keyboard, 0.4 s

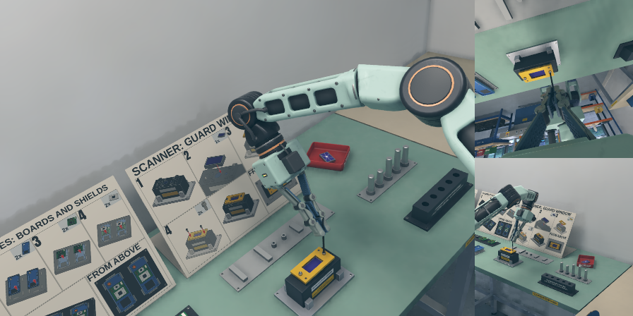R 67 637 620, 40 80 -44, 75 -1 66, 3. Camera 793, -9 57 81, 99 16 0

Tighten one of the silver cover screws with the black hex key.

> d2 w2 e16 x3
